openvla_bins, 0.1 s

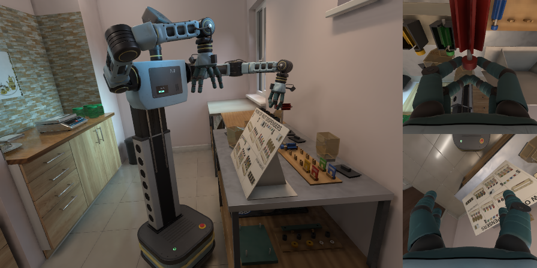R 26 -192 868, 8 95 30, 69 -27 67, 112, tips 19 -66 131, 19 66 131, -19 66 131, -19 -66 131. L 412 -156 1200, -16 94 29, 2 30 -95, 17, tips 19 16 130, 19 -17 130, -19 -5 127, -19 5 127. Base. Camera 494, -9 -95 -30

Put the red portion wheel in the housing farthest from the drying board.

128 128 128 128 128 128 255 128 128 128 128 128 128 128 128 128 128 128 128 128 128 128 128 128 128 6 128 128 128 128 128 128 128 128 128 128 128 128 124 132 128
